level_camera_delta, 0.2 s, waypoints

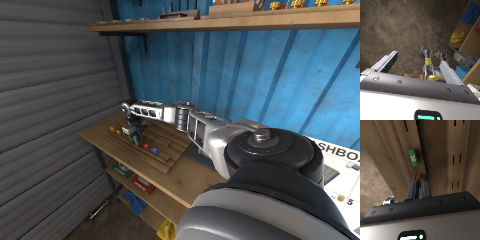R -217 468 530, 0 100 0, 53 0 85, 8. L -413 152 -186, 0 100 0, 53 0 85, 110. Base. Head -58 32. Camera 506, 0 53 85, 100 0 0

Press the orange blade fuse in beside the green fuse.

R500497500500500500492 L500500500 E501500
